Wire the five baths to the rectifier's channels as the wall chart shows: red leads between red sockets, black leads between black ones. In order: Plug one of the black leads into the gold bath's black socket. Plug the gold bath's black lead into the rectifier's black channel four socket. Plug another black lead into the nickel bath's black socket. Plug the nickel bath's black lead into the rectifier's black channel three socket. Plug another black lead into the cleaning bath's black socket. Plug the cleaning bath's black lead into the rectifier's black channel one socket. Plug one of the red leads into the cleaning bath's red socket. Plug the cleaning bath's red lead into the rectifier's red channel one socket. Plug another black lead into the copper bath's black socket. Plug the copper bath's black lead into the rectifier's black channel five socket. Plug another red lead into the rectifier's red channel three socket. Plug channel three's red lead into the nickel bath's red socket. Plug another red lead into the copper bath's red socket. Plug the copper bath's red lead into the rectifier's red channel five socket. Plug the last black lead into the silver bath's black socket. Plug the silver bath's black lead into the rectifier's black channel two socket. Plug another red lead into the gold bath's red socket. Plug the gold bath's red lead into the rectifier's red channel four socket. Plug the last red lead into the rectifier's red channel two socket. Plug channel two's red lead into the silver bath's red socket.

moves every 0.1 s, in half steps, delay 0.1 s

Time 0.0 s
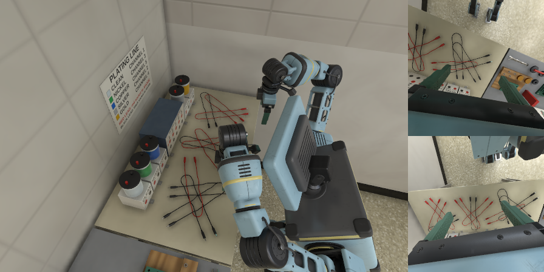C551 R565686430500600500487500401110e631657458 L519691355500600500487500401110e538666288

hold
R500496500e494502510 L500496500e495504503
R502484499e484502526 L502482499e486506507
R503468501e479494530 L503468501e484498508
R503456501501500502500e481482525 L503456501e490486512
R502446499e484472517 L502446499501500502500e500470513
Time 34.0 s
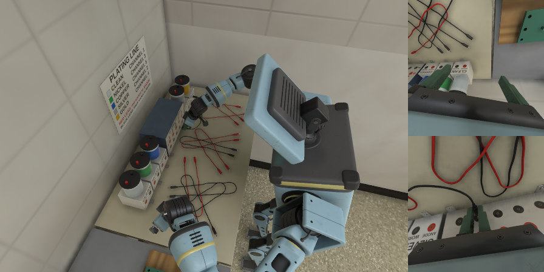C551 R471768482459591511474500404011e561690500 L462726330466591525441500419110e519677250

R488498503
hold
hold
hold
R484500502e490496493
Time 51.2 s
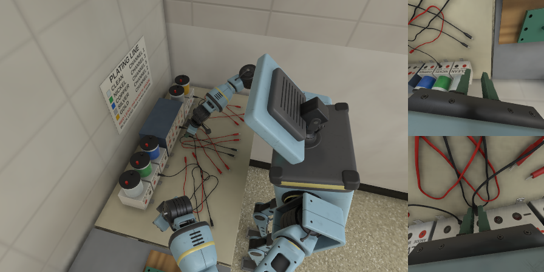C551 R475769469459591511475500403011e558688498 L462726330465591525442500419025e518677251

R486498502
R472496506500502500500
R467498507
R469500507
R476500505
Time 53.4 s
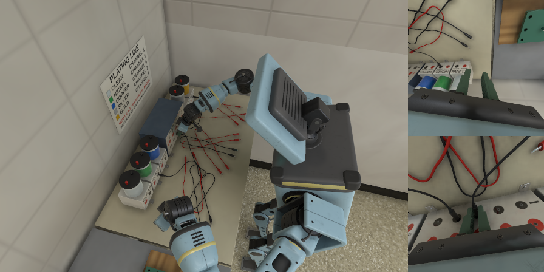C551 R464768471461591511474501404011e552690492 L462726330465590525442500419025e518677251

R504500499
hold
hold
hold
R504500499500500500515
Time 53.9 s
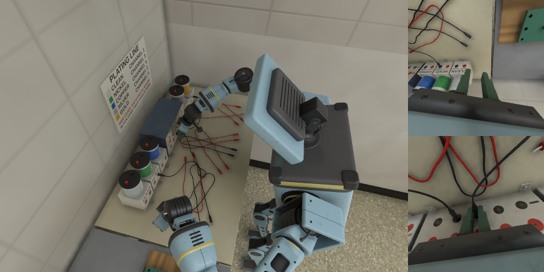C551 R464768471459591511474500404011e552689493 L462726330465591525442500419025e518677250

hold
R502498499
hold
R502496499 L501504502500498500500
R516476498 L505520509500490500500
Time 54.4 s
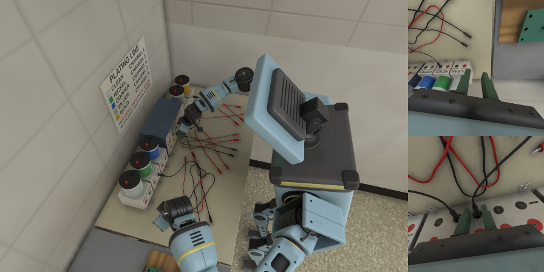C551 R465768471459591511474500404026e553689493 L462726330465591524442500418025e518677251

R532448495 L511540516500480500500
R551422498500494500500 L512548521500466500500
R567408502499488498500e564450544 L512550521502454499500
R579406507499482498500e579450546 L515552523500448500500e463502539
R584410510500476500500e590460547 L515554523500446500500e460504551
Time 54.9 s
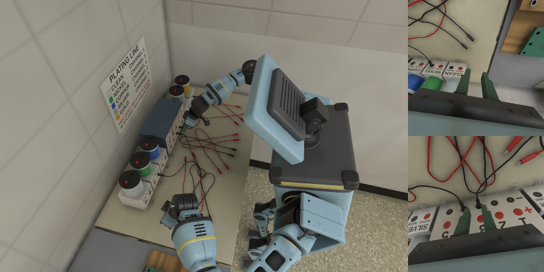C551 R479748471459591508481500402026e567678503 L465739335460591512472500404025e511679257

R587412513500472500500 L513556523500446500500e457510556
R587418515499472498500 L513560523500446500500e457518560
R577430516499474498500 L513558523500446500500e459522561
R564446513500478500500 L512556521500446500500e463526567
R538468508500486500500 L510554522500446500500e466528565
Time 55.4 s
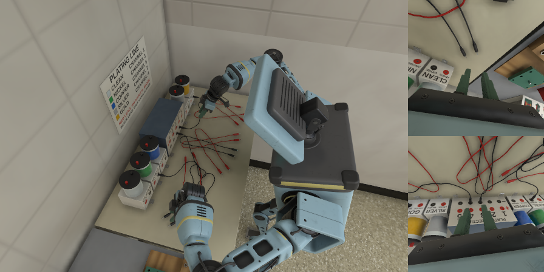C551 R500728475457590498505500400026e592674512 L468754342459591490522500403025e500684274

R516488504 L508556521500448500500e472534564
L507560517500458500500e479536552
L504556515502472501500e486532539
L504540507500486500500
L501514502
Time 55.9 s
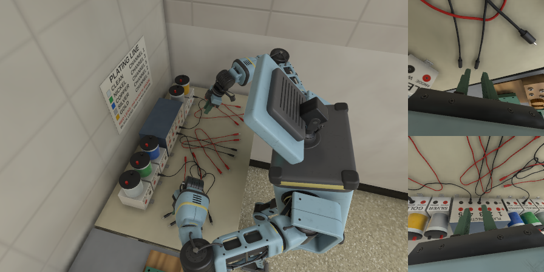C551 R502726475458591497507500400026e594675513 L470768346464591478552500415025e495692287

hold
hold
hold
hold
L492516492
L484532486
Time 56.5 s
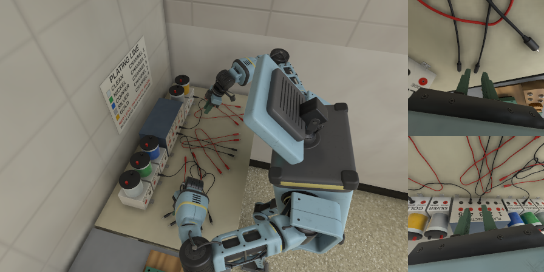C551 R502726475458590497507500400026e594675513 L469770345464591478553500415025e495693286

L481542485500498500500
R500500500 L484540486
L490526493
L495512497
hold
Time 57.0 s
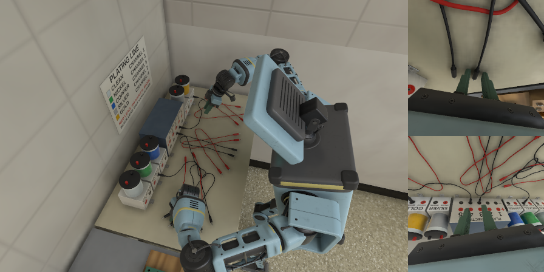C551 R502726475458590497507500400026e594675513 L466777342465591477554500416025e496697286

hold
hold
L498504499502500501474
hold
hold
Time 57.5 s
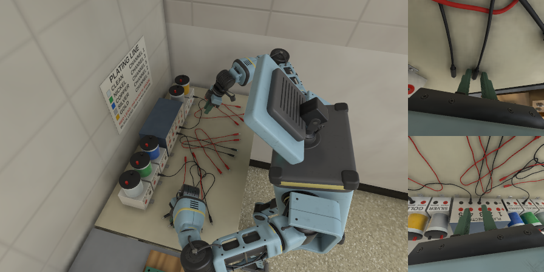C551 R502726475457590497507500400026e594675513 L466777342464591478554500416011e496697285

L497504503
L497500503
L498476507
L493446512500504500500e498466501
L487424529500518500500e496452507
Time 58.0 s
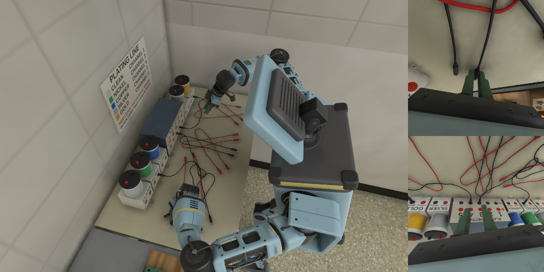C551 R502726475458591497507500400026e594675513 L465772343464591478553501415010e496694285

L479422545500534500500
L476438556498546499500
L472454562498554501500
L468474565500556500500
L466490565502556499500e495492520
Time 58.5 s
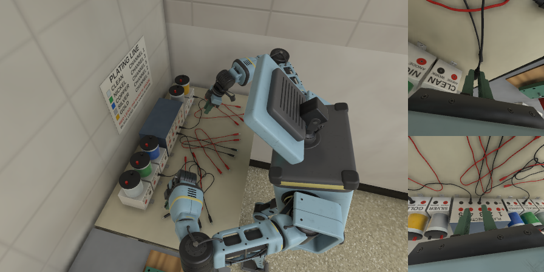C551 R502726475458591497507500400026e594674513 L457757360458591497508500400010e494686289

L466510564502558499500e494502524
L467530559501554502500e494514524
L473554545501536502500
L480562531500516500500
L487546514
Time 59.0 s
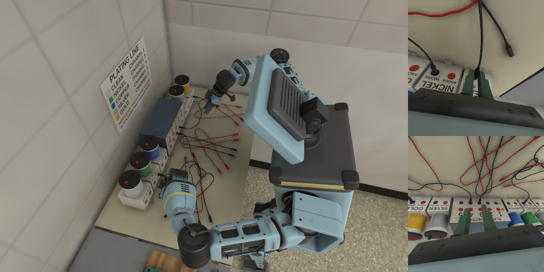C551 R502726475458591497507500400026e594674513 L450768372460591511474500403010e493691297

L495520505
L500504500
hold
hold
hold
L488498503501502502500
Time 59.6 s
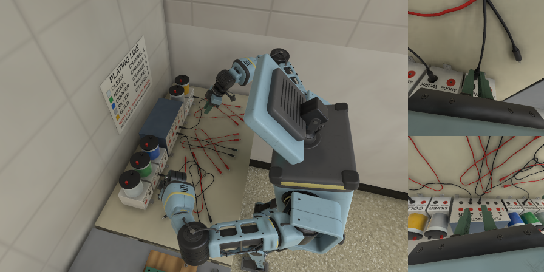C551 R502726475458590497507500400026e594674513 L449769372459591511475500403010e493693298

L475494507501502504500
L471496508
L475498507
L479500506
L483500505
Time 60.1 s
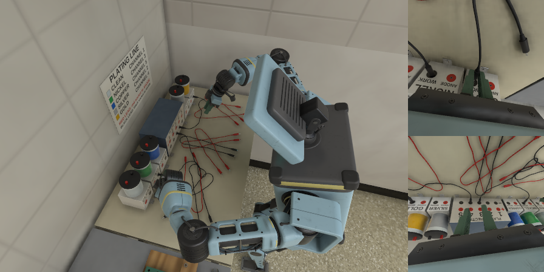C551 R502726475458591497507500400026e594674513 L443768374458590511474500403010e492694301

L488500503
L490498503e500494506
L490498503
hold
hold
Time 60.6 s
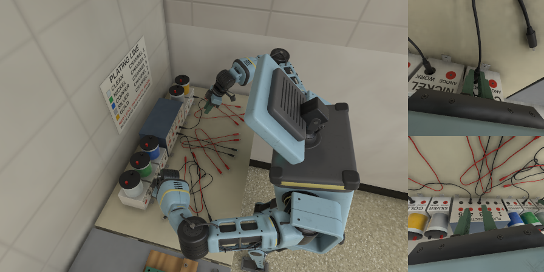C551 R502726475457590497507500400026e594674513 L441769375459590511474500403010e492693303

hold
L487500504
L477500506
L472500506
L471500506
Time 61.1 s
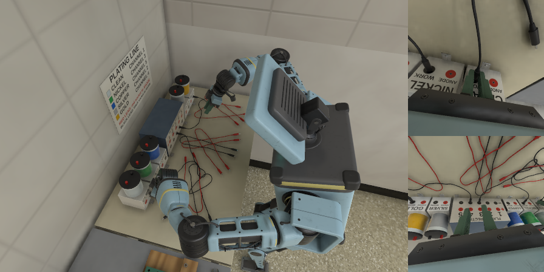C551 R503726475457590497507500400026e594674513 L439769375459591511474500403010e492694304

hold
hold
L490500503
L498500501
L500500500
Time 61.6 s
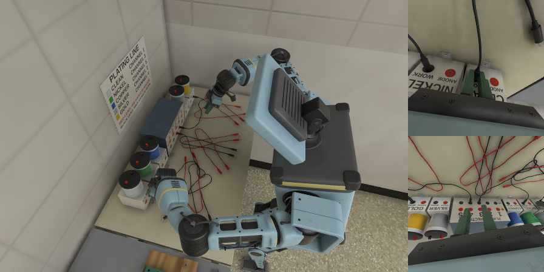C551 R502726475458590497507500400026e594674513 L439769375459590511474500403010e492694304

hold
L500500500
hold
L500498500500500500515
hold
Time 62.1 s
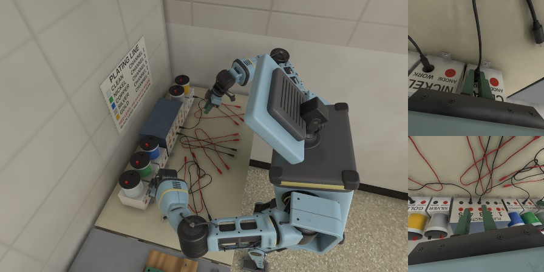C551 R502726475458591497507500400026e594674513 L439769375458590511474500403010e492694303

hold
hold
L502498499
L513478496
L527450492e501464475
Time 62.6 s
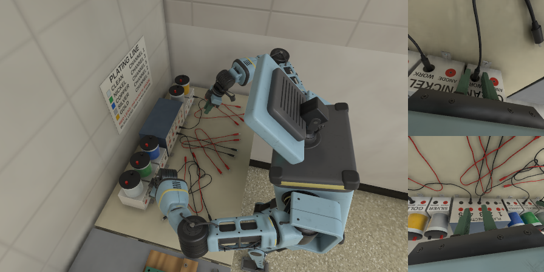C551 R502726475458591497507500400026e594674513 L440767375458590511474500403025e492693302

L542424488e504448463
L554412485e507446459
L552414485e508452462
L542432488e509462473
L523460494e506476484
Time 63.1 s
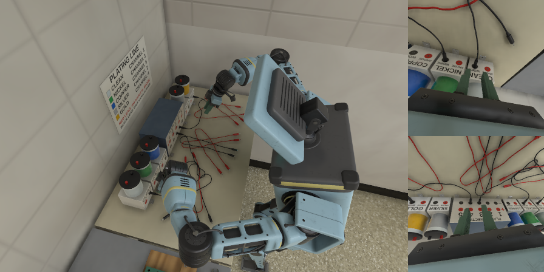C551 R502726475458591497507500400026e594674513 L452746371458590512474500403025e494680293

L508482498
hold
hold
hold
hold
B500502500
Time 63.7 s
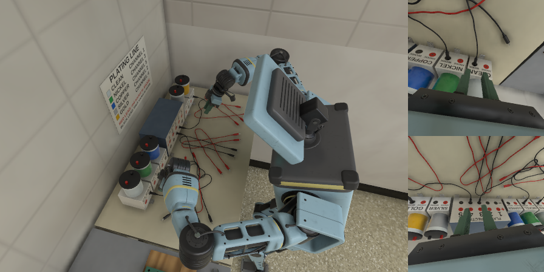C551 R502726475458590497507500400026e594674513 L453744371458590512474500403025e494679292

B500509500
B500517500
B499524500
B499527500
L501500498 B499526500
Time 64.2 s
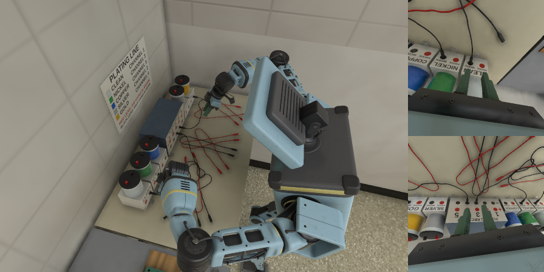C551 R500726466458591497507500400026e591674504 L451744362458590512474500403025e492679283

B500521500
B500512500
hold
hold
hold
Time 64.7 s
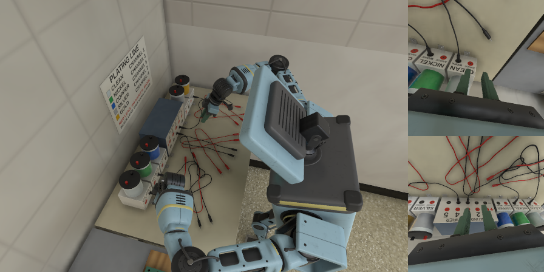C551 R498726460458591497507500400026e590674498 L450744356458590512474500403025e490679277

hold
hold
hold
hold
hold
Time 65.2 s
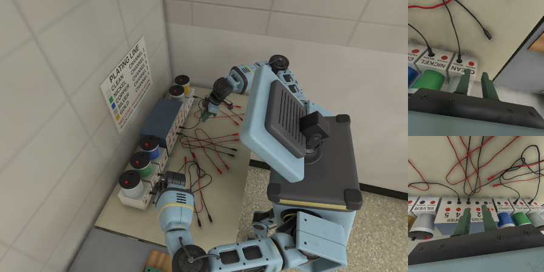C551 R498726460458591497507500400026e590674498 L450744356458590512474500403025e490679278

R491508476 L505492480500502500500
R482516445500498500500 L508482454500506500500
R472524414500492500500 L510472431500514500500
R467530397500486500500e420490473 L514466417499522498500
R465536389500480500500e411488463 L516462408499526498500
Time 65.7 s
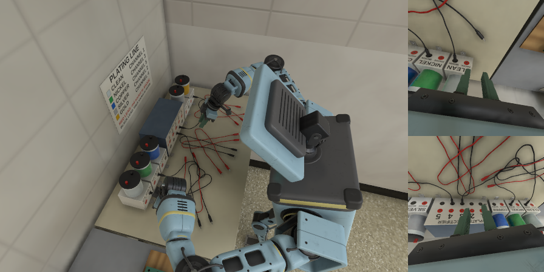C551 R494730447458591495511500401026e577673494 L452739346459590515467500406025e496677263

R465536389500478500500e411494458 L518460408499526498500
R463536390500478500500e412502454 L518462408499526498500
R463538390498478501500e412508446 L516464410498524499500
R463536390498480501500e414508437 L513466422498520499500
R463536392500480500500 L512474439499514498500
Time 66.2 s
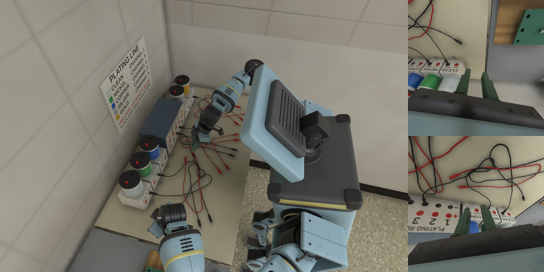C551 R484740417460591487530500405026e552673480 L457729321464590523446500416025e511677239

R463538392500480500500 L506486463
R463538390498480501500 L502494485500502500500
R462540392498480501500e434526419
R462542394501480502500e440526413 L500500500
R462542394501480502500e448534411
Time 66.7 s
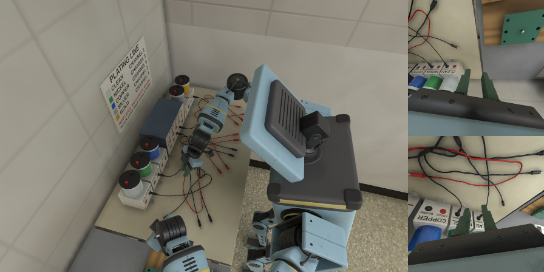C551 R474751388463591480548500412026e533680458 L458726315466591525442500419025e515678235

R462542392498480501500e454540409
R463548396498480501500e458546404
R462550403500484500500e469548403
R465546418501490502500
R473544439
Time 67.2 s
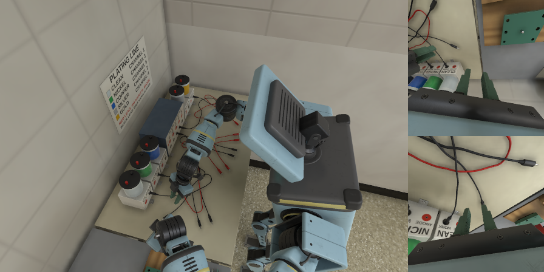C551 R463765358467591474562500422026e523692433 L458726315466591525442500419025e515678235

R483528467
R491512490
hold
hold
R499500502
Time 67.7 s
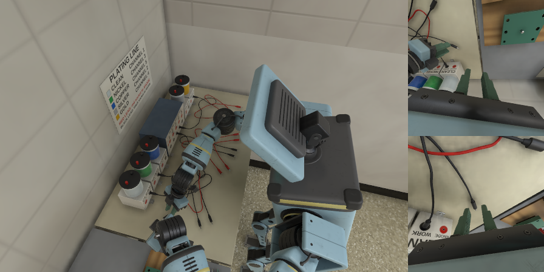C551 R461769353467591474562500422026e523696427 L458726315466591525442500419025e515678235

hold
R498502501
R491516496
R481532493499498498500
R477540492
